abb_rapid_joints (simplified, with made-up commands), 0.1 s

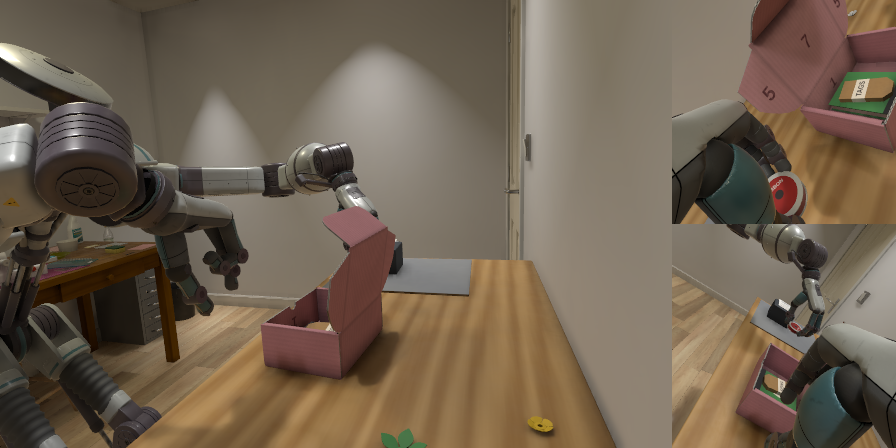R joints 112 67 -71 102 128 -65 -54, 688 -249 180, 5 26 -96, 13 96 26, 21, tips 21 29 154, 23 87 155, 9 55 93. L joints 114 57 -76 107 79 -62 11, 769 204 121, 3 4 -100, -77 64 0, 48, tips 22 -23 153, 30 -90 154, 6 -92 154. Torso joints 363. Base. Camera 1033 -727 351, -32 93 -16, 95 32 -6
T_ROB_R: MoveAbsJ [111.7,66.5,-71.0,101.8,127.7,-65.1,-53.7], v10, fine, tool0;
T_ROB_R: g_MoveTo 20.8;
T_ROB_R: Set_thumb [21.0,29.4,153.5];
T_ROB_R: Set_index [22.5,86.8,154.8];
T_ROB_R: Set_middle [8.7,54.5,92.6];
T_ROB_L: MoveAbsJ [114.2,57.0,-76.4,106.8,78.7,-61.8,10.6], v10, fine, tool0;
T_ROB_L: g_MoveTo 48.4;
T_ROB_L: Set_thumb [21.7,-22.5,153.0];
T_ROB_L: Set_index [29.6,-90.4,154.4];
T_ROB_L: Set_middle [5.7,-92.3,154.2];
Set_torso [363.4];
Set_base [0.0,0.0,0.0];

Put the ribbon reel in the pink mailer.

T_ROB_R: g_MoveTo 21.0;
T_ROB_R: Set_thumb [21.2,29.4,153.5];
T_ROB_R: Set_index [22.5,86.6,154.8];
T_ROB_R: Set_middle [8.6,54.6,92.9];
T_ROB_L: MoveAbsJ [114.2,54.9,-75.4,108.4,82.1,-62.6,4.3], v300, fine, tool0;
T_ROB_L: g_MoveTo 33.9;
T_ROB_L: Set_thumb [22.3,-33.6,151.4];
T_ROB_L: Set_index [29.4,-82.5,153.3];
T_ROB_L: Set_middle [5.9,-88.2,153.3];
Set_base [0.0,-0.1,0.0];
